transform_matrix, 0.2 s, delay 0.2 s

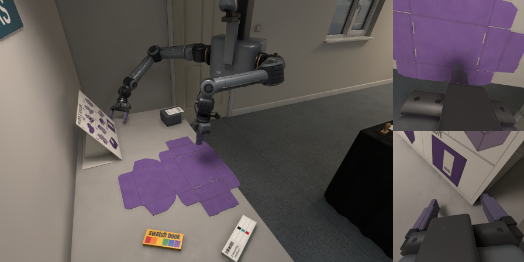R 550 -586 29, 70 25 -67, 34 -94 0, 94. L 580 84 133, 11 -7 -99, -58 -82 0, 0. Base. Camera 1317 517 760, -71 -44 -55, -53 85 2
right matrix: 0.627 0.344 0.699 0.550 0.231 -0.939 0.255 -0.586 0.744 0.002 -0.668 0.029; gripper: 0.094
left matrix: 0.809 -0.576 0.112 0.580 -0.572 -0.817 -0.074 0.084 0.134 -0.004 -0.991 0.133; gripper: 0.000
base: 0.000 0.000 0.000

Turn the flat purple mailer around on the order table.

right matrix: 0.627 0.346 0.699 0.530 0.232 -0.938 0.256 -0.567 0.744 0.001 -0.668 0.029
left matrix: 0.809 -0.576 0.112 0.579 -0.572 -0.817 -0.074 0.084 0.134 -0.005 -0.991 0.133; gripper: 0.001
